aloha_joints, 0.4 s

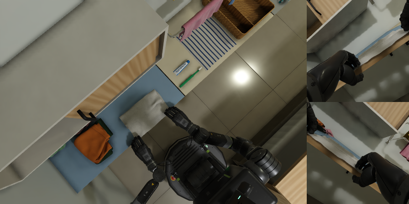R joints 6 13 -29 126 -27 -46 34, 491 -81 -2, 66 10 -74, 74 11 67, 28, tips 15 27 124, 21 69 125, 4 70 125, -13 68 122, -27 70 110. L joints 61 52 -94 128 -32 -72 99, 492 142 -3, 67 -8 -74, -74 9 -67, 30, tips 15 -26 123, 21 -71 125, 4 -72 125, -12 -68 122, -27 -70 109. Torso joints 186. Base. Camera 501 34 1179, 9 -8 -99, -67 -74 0
[1.068, 0.912, -1.647, 2.235, -0.563, -1.260, 1.720, 0.32, 0.015, -0.026, 0.123, 0.021, -0.071, 0.125, 0.004, -0.072, 0.125, -0.012, -0.068, 0.122, -0.027, -0.070, 0.109, 0.112, 0.226, -0.515, 2.195, -0.475, -0.798, 0.602, 0.29, 0.015, 0.027, 0.124, 0.021, 0.069, 0.125, 0.004, 0.070, 0.125, -0.013, 0.068, 0.122, -0.027, 0.070, 0.110, 0.186, 0.000, 0.000, 0.000]

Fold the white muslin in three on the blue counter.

[1.064, 0.913, -1.647, 2.246, -0.566, -1.269, 1.716, 0.23, 0.016, -0.029, 0.123, 0.021, -0.068, 0.125, 0.004, -0.069, 0.125, -0.012, -0.067, 0.122, -0.028, -0.069, 0.109, 0.111, 0.224, -0.516, 2.199, -0.476, -0.802, 0.600, 0.31, 0.015, 0.024, 0.124, 0.021, 0.069, 0.125, 0.004, 0.069, 0.125, -0.013, 0.070, 0.122, -0.027, 0.072, 0.109, 0.186, 0.000, 0.000, 0.000]
